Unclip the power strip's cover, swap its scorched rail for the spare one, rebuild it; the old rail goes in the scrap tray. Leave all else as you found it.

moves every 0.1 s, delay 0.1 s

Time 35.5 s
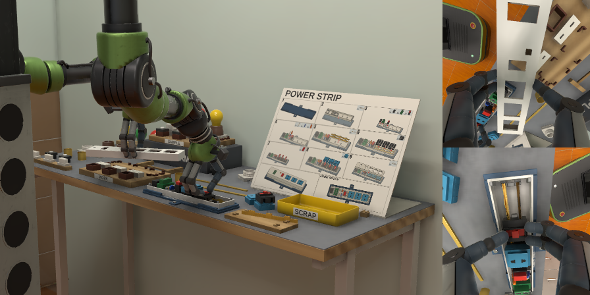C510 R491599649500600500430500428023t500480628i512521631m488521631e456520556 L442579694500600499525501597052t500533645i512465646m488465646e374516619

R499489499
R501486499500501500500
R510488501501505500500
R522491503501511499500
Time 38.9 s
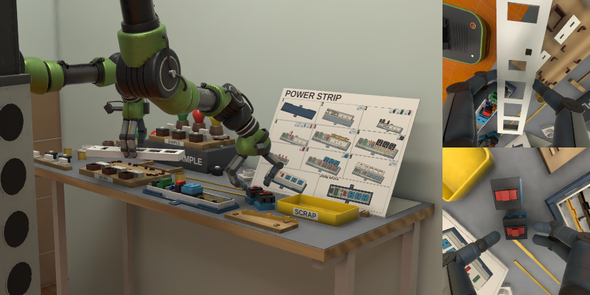C510 R523596654504600501404505473047t500468630i512531631m488531630e465517574 L442579694500600499525501597052t500533645i512465646m488465646e374516618

R489492500500496500500
R478495501500492501500
R464497503500487501500
R453498504499483502500
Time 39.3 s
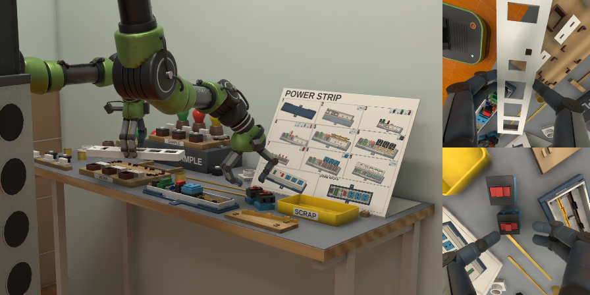C510 R518593654504600501406504467047t500468630i512531631m488531630e463518572 L442579694500600499525501597052t500533645i512465646m488465646e374516618

R447498504499480502500
R445499504499480502500
R446499504500480502500
R447500505499480502500
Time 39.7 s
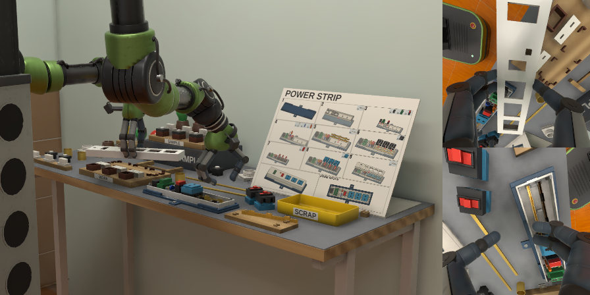C510 R499593656502600500416502445047t500468630i512531631m488531630e459519566 L442579694500600499525501597052t500533645i512465646m488465646e374516618

R454501504499483502500
R464503503500486501500
R478510501500492501500
R490516500
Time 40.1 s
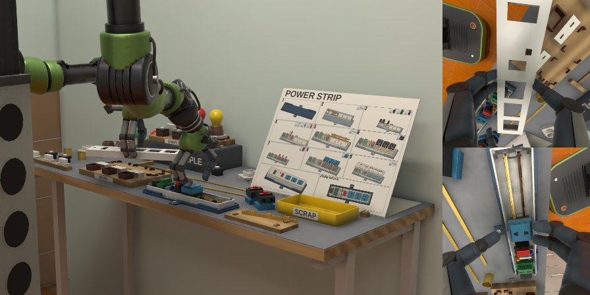C510 R484594657501600500429501430047t500468630i512531631m488531630e457519562 L442579694500600499525501597052t500533645i512465646m488465646e374516619

R497515500
R499511499
hold
hold
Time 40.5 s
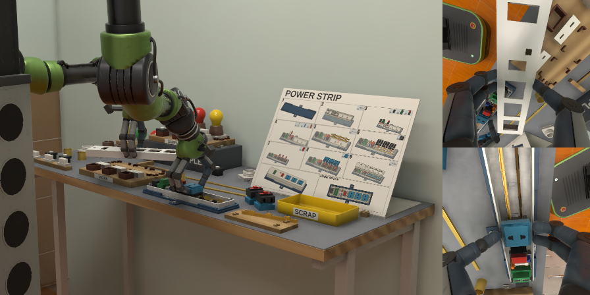C510 R483599657500600500430500428047t500468630i512531631m488531630e457519563 L442579694500600499525501597052t500533645i512465646m488465646e374516619

hold
Rt500504500i500496500m500496500
Rt500508500i500493500m500493500
Rt500503499i500498500m500498500
Rt500503500i500497500m500498500
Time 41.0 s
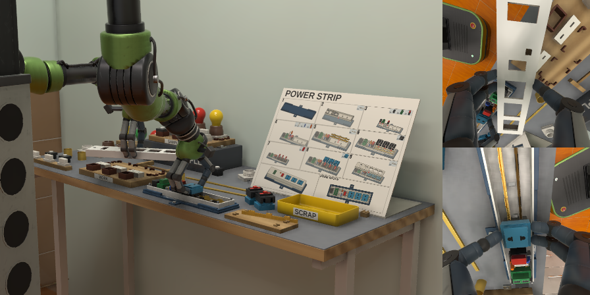C510 R483599657500600500430500429038t500472630i512528631m488528631e457519563 L442579694500600499525501597052t500533645i512465646m488465646e374516618

Rt500502499i500499499
Rt500504499i500497499m500497499
Rt500506497i500495498m500495498
hold
Rt500506498
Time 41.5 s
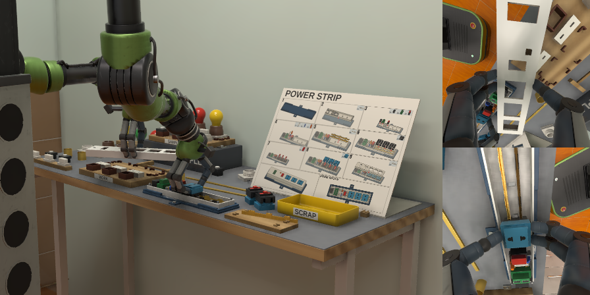C510 R483599657500600500430500429037t500473629i512527630m488527630e457519563 L442579694500600499525501597052t500533645i512465646m488465646e374516619

hold
R500499500
R500496500
R500492500
R499489499
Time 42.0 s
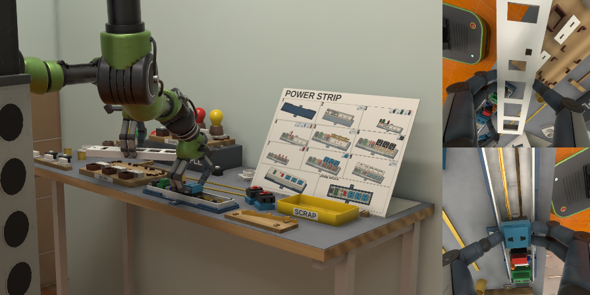C510 R483598658500600500430500429037t500473629i512527630m488527630e457519563 L442579694500600499525501597052t500533645i512465646m488465646e374516619

R500488499500501500500
R505491501500508500500
R511495504500516500500
R518497508500527500500
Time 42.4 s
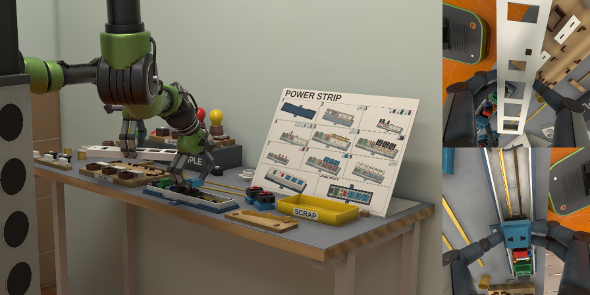C510 R484595658500600500426500432037t500473629i512527630m488527630e456519562 L442579694500600499525501597052t500533645i512465646m488465646e374516619

R523498511500534500500
R526499512500539500500
R527500512500541499500
R527501512500541499500
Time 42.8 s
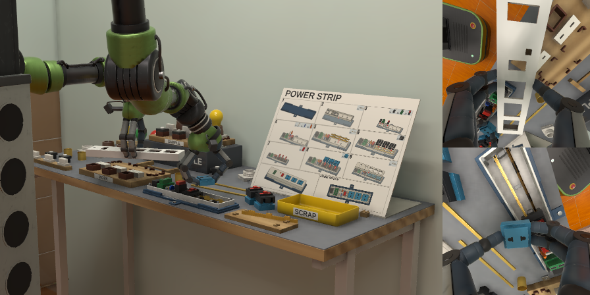C510 R492595662499600500405499468037t500473629i512527630m488527630e459518572 L442579694500600499525501597052t500533645i512465646m488465646e374516619

R526504512500540499500
R523514510500534500500
R518523508499527500500
R510523504499516500500
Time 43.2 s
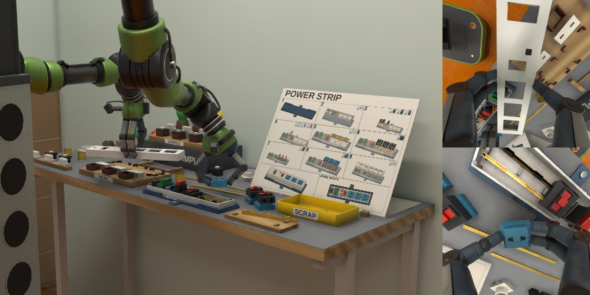C510 R501599666499600500401499514037t500473629i512527630m488527630e463514587 L442579694500600499525501597052t500533645i512465646m488465646e374516618

R504516502
R500509499500502499500
R499506498
hold
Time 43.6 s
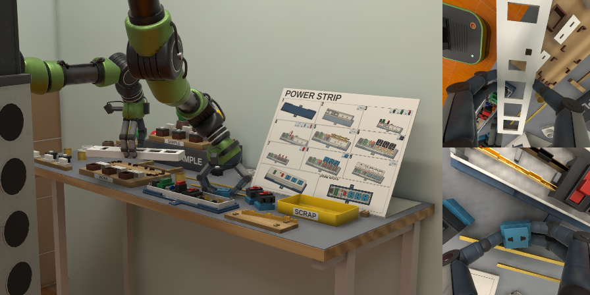C510 R503605667500600500403500525037t500473629i512527630m488527630e466510596 L442579694500600499525501597052t500533645i512465646m488465646e374516618

hold
hold
Rt500504499i500496499m500496499
Rt500501500i500499500m500499500
Rt500499500i500501500m500501500
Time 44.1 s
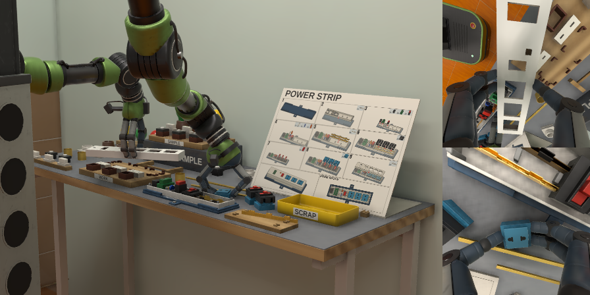C510 R503605667500600500403500525037t500473629i512527630m488527630e466509597 L442579694500600499525501597052t500533645i512465646m488465646e374516618

Rt500498500i500502500m500502500
Rt500497500i500504500m500504500
Rt500497499
Rt500497500m500502500
hold
Rt500498500
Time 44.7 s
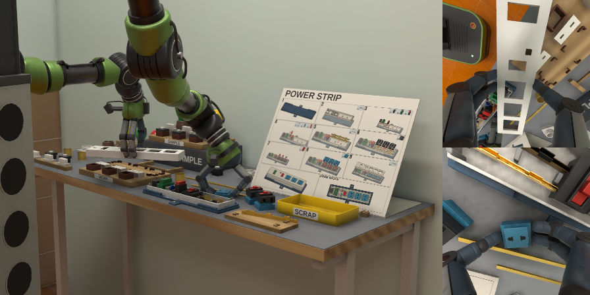C510 R503605667500600500403500525046t500468629i512531631m488531630e466509597 L442579694500600499525501597052t500533645i512465646m488465646e374516618

R499496500t500499500
R499493500
R499487499
R499482498500499500500
R495477496500492500500
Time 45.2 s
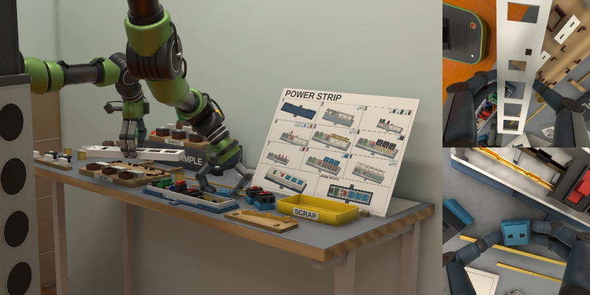C510 R503603667500600500403500524047t500468629i512531631m488531630e466510596 L442579694500600499525501597052t500533645i512465646m488465646e374516618

R489477494500484500500
R481483491500473500500
R475491488500465500500
R472497486500461500500
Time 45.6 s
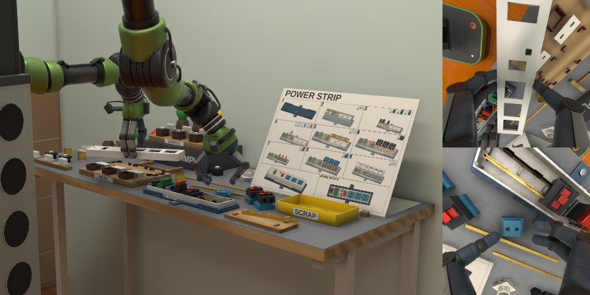C510 R500596666500600500400500508047t500468629i512531631m488531630e463514586 L442579694500600499525501597052t500533645i512465646m488465646e374516618

R472499486501459500500
R472499487501459501500
R473499487501460501500
R477499489501466500500
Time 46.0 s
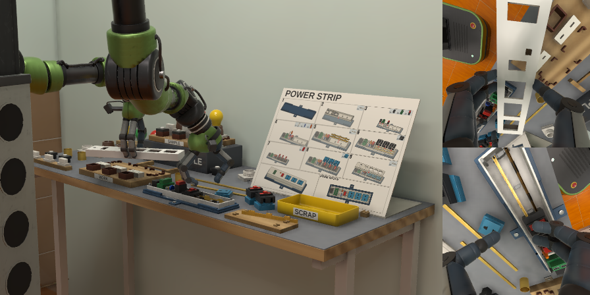C510 R490595661500600500409500459047t500468629i512531631m488531630e458518571 L442579694500600499525501597052t500533645i512465646m488465646e374516618

R482500491501473500500
R489503494500484500500
R494505497
hold
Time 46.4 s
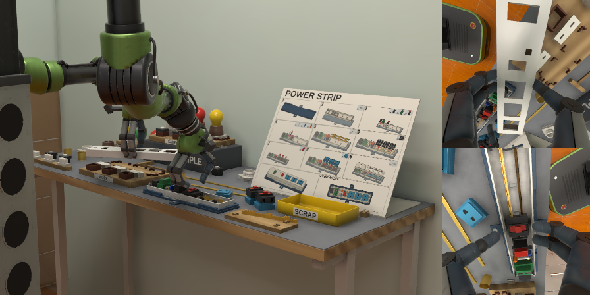C510 R483595658500600500429500430047t500468629i512531631m488531630e456519562 L442579694500600499525501597052t500533645i512465646m488465646e374516619

R499502499
hold
hold
hold
R499502499t500508500i500492500m500492500
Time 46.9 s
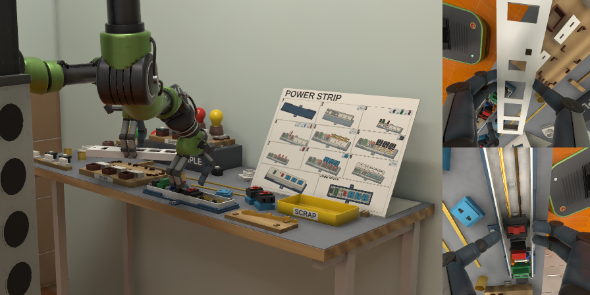C510 R483597657500600500430500429047t500468629i512531631m488531630e456519562 L442579694500600499525501597052t500533645i512465646m488465646e374516619

R499505498500499500500t500512500i500488500m500488500
R499507499t500512500i500488500m500488500
R499506499t500501500i500499500m500499500
R499503500501500500500t500504499i500497499m500497499
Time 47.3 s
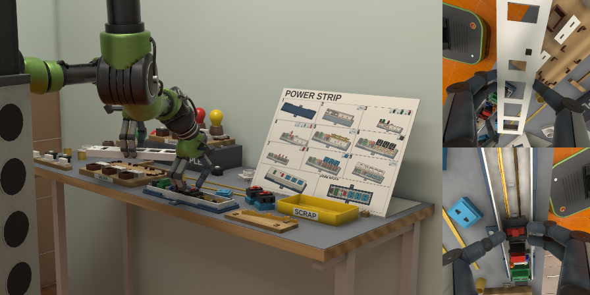C510 R482598657500600500430500428027t500478629i512522631m488522630e456519562 L442579694500600499525501597052t500533645i512465646m488465646e374516619

R499502499t500501500i500499500m500499500
Rt500504499i500496499m500497499
R500500499t500503499m500497499
R500500499
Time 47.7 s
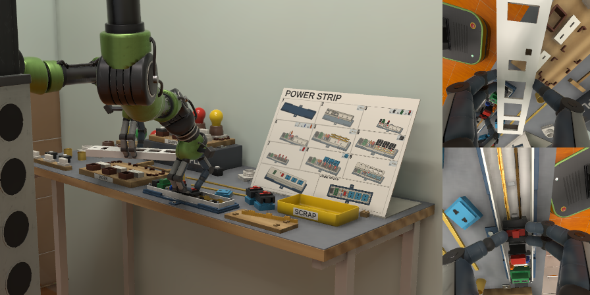C510 R482599657500600500430500428025t500479629i512521631m488521630e456519562 L442579694500600499525501597052t500533645i512465646m488465646e374516619

R500499499t500503499i500496499m500496499
Rt500503499
R499500499
R499501499t500505498i500496498m500496498
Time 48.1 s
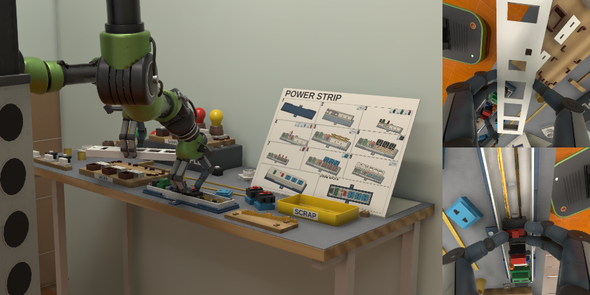C510 R482599657500600500430500428023t500480628i512520631m488520630e456519562 L442579694500600499525501597052t500533645i512465646m488465646e374516619

hold
hold
hold
R499500499
R499499499
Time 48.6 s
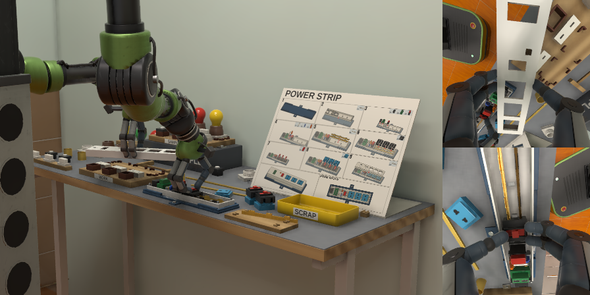C510 R482599657500600501430500428023t500480628i512521631m488521631e456519562 L442579694500600499525501597052t500533645i512465646m488465646e374516619

R499498499
R500497499
R500495499
R500493499
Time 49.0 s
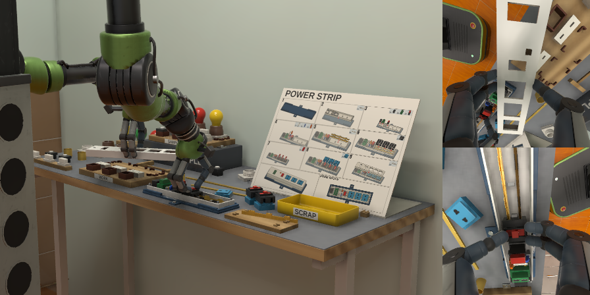C510 R482599657500600500430500428023t500480629i512520630m488520630e456519562 L442579694500600499525501597052t500533645i512465646m488465646e374516619

R499489499
R500486500500501500500
R505488503500508500500
R511491505500516499500
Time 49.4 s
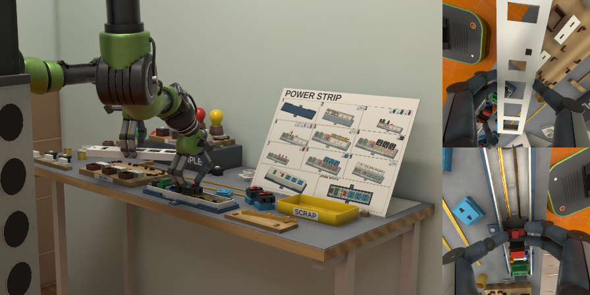C510 R483595657500600500430500429023t500480629i512520630m488520630e456519561 L442579694500600499525501597052t500533645i512465646m488465646e374516618

R518495509500527499500
R523498511501535498500
R526498513501539498500
R526499513500540498500
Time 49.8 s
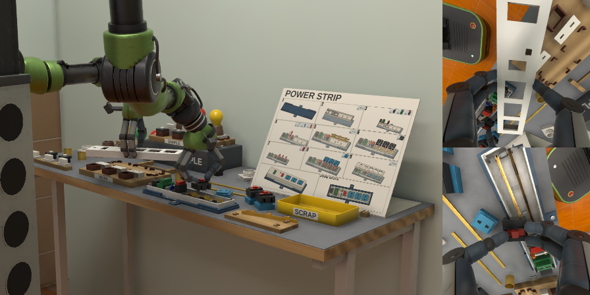C510 R489594660501600501410501456023t500480629i512520630m488520630e458519568 L442579694500600499525501597052t500533645i512465646m488465646e374516619

R527499513500541498500
R526499512500540498500
R523499510500534497500
R518501508499527498500
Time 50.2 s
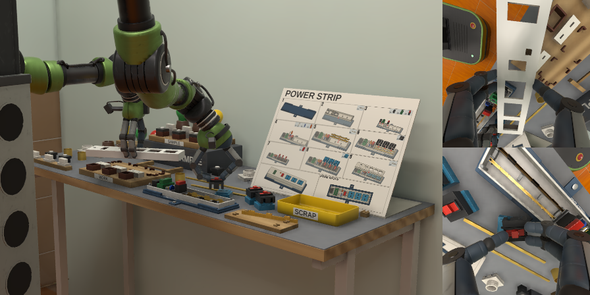C510 R499594665503600500400503505023t500480629i512520630m488520630e461516582 L442579694500600499525501597052t500533645i512465646m488465646e374516618

R510504504499516499500
R504506502
R500506500500502500500
R499504500
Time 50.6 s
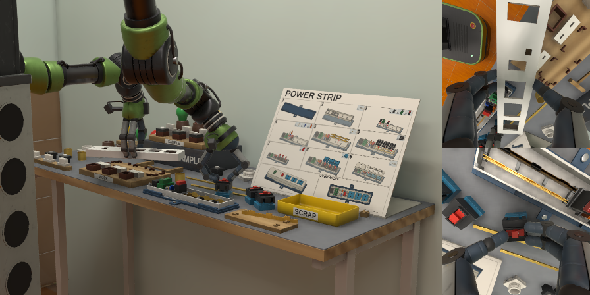C510 R503596667504600499403504524023t500480629i512520630m488520630e464512592 L442579694500600499525501597052t500533645i512465646m488465646e374516618

R499502499
hold
R499500499
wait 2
Rt500504498i500497499m500497499
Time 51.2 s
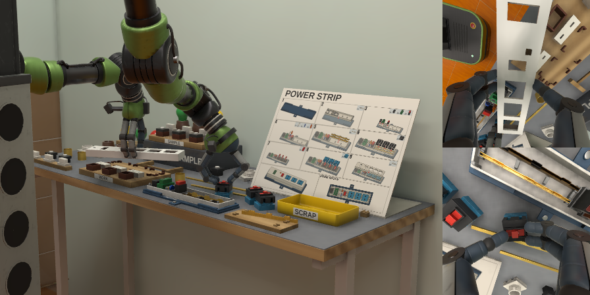C510 R503597667504600499403504524023t500480629i512520630m488520630e464512593 L442579694500600499525501597052t500533645i512465646m488465646e374516618

Rt500501500i500499500m500499500
Rt500499500i500501500m500501500
Rt500498500i500502500m500502500
Rt500496500i500504500m500504500
Rt500491500i500509500m500509500
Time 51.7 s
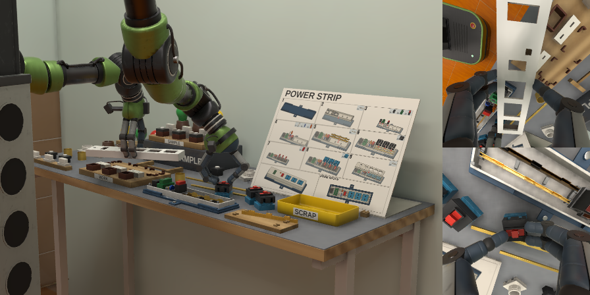C510 R503597667504600499403504524025t500479629i512521631m488521630e464512593 L442579694500600499525501597052t500533645i512465646m488465646e374516618

Rt500487504i500512503m500512503
Rt500489504
Ri500506503m500506503
hold
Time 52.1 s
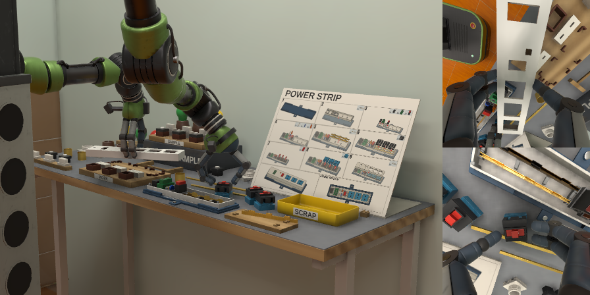C510 R503597667504600499403504524047t500467632i512532633m488532633e464512593 L442579694500600499525501597052t500533645i512465646m488465646e374516618

hold
R500496499
R500493499
R500490499
R499489498500501500500
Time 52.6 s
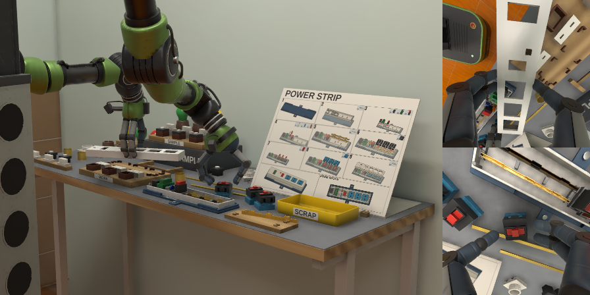C510 R503596667504600499403504524052t500465633i512534634m488534634e464512592 L442579694500600499525501597052t500533645i512465646m488465646e374516618

R496491492502506500500
R493495483505514500500
R490499472508523499500
R487502464511530499500
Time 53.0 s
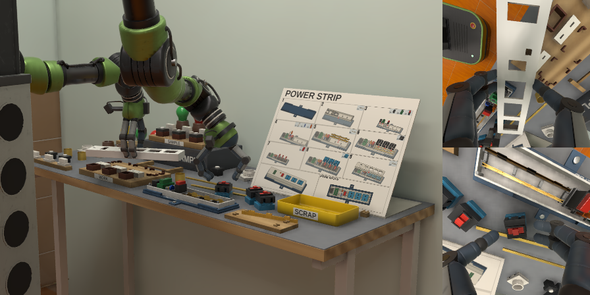C510 R502593665504600501405503531052t500465633i512534634m488534634e463513589 L442579694500600499525501597052t500533645i512465646m488465646e374516618

R485504460512533498500
R485505460511534497500
R487506465509530496500
R490507473507524496500
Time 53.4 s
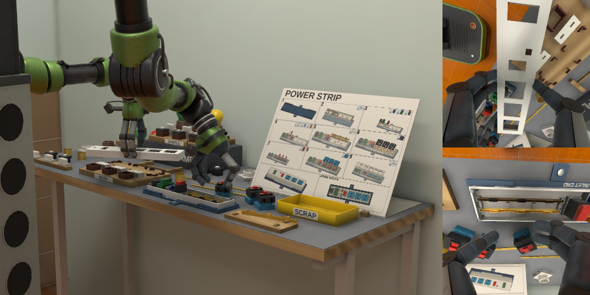C510 R497594652509599513424499565052t500465633i512534634m488534634e460518574 L442579694500600499525501597052t500533645i512465646m488465646e374516618

R494507484504514498500
R497506492
hold
hold
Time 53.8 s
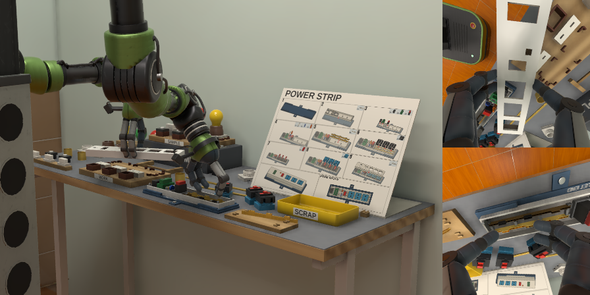C510 R495596645516597517439496580052t500465633i512534634m488534634e458519568 L442579694500600499525501597052t500533645i512465646m488465646e374516619

hold
hold
R499502499499500499500
R499505500
R499506500
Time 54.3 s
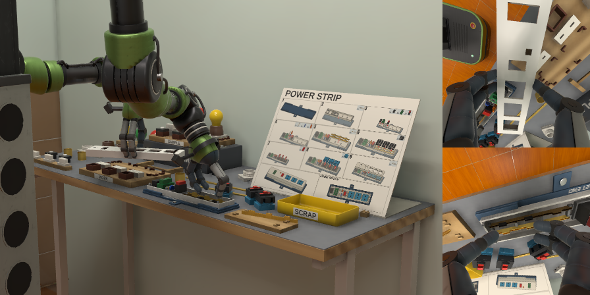C510 R495597645515597516439496580052t500465633i512534634m488534634e458519568 L442579694500600499525501597052t500533645i512465646m488465646e374516618

R499506500
R499505500
R500504499
R500502499
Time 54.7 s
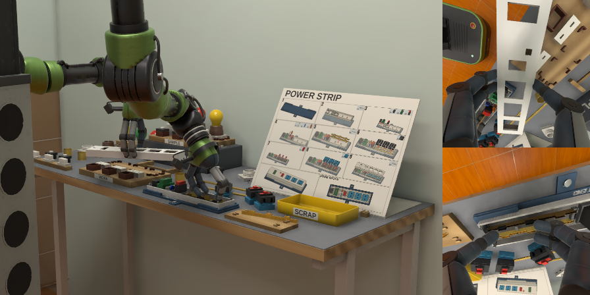C510 R495600645516597515440497580052t500465633i512534634m488534634e458519569 L442579694500600499525501597052t500533645i512465646m488465646e374516618

R500502499
hold
Ri500501500
Rt500499501
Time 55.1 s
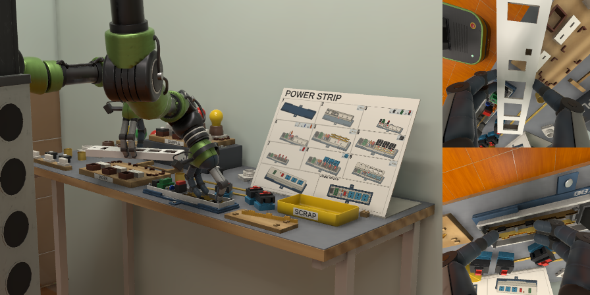C510 R495600645516597516440497580052t500465632i512534634m488534634e458519570 L442579694500600499525501597052t500533645i512465646m488465646e374516619

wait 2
R499501499500500499500t500505497m500496497
Ri500499500
Rm500496497
R500501499t500499501i500498500m500501501
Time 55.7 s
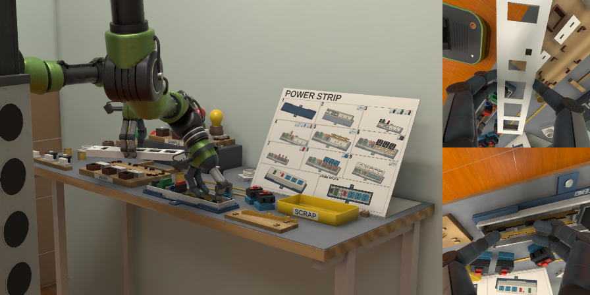C510 R495600645517597515440498580046t500469630i512534633m488531631e458519570 L442579694500600499525501597052t500533645i512465646m488465646e374516619

Rt500500501i500497500m500501502
Rt500500501
Rt500504498i500495497m500496498
Ri500495497
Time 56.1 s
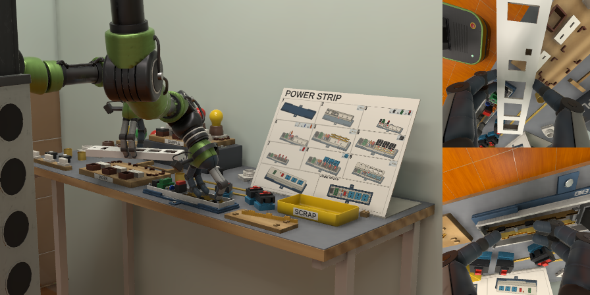C510 R495600645517597515440498580047t500469631i512533633m488532633e458519570 L442579694500600499525501597052t500533645i512465646m488465646e374516619

R500499499t500503498
R499497499m500499499
R499494499
R499491499
